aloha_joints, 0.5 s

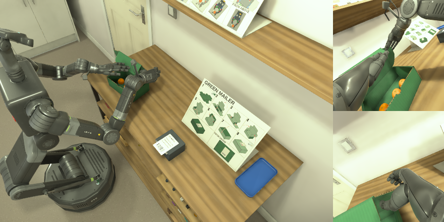R joints 45 15 -11 98 33 -68 67, 644 -123 1020, 36 79 -49, 91 -42 0, 63, tips 15 8 124, 21 85 125, 4 86 125, -12 86 122, -28 88 109. L joints 40 25 -44 125 16 -62 36, 485 -8 949, 44 -36 -83, -72 41 -56, 29, tips 55 -104 75, 26 -143 97, 5 -153 102, -17 -142 102, -41 -123 83. Torso joints 252. Base. Camera 98 -1039 1932, 38 51 -78, 80 -60 0
[0.690, 0.431, -0.776, 2.179, 0.273, -1.082, 0.624, 0.31, 0.055, -0.104, 0.075, 0.026, -0.143, 0.097, 0.005, -0.153, 0.102, -0.017, -0.142, 0.102, -0.041, -0.123, 0.083, 0.792, 0.262, -0.197, 1.714, 0.573, -1.184, 1.167, 0.65, 0.015, 0.008, 0.124, 0.021, 0.085, 0.125, 0.004, 0.086, 0.125, -0.012, 0.086, 0.122, -0.028, 0.088, 0.109, 0.252, 0.000, 0.000, 0.000]

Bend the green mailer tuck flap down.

[0.723, 0.391, -0.767, 2.200, 0.252, -1.185, 0.656, 0.31, 0.055, -0.104, 0.075, 0.026, -0.143, 0.097, 0.005, -0.153, 0.102, -0.019, -0.143, 0.097, -0.040, -0.123, 0.085, 0.792, 0.262, -0.197, 1.714, 0.574, -1.184, 1.167, 0.66, 0.015, 0.007, 0.124, 0.021, 0.086, 0.125, 0.004, 0.086, 0.125, -0.012, 0.087, 0.122, -0.028, 0.088, 0.109, 0.252, 0.000, 0.000, 0.000]
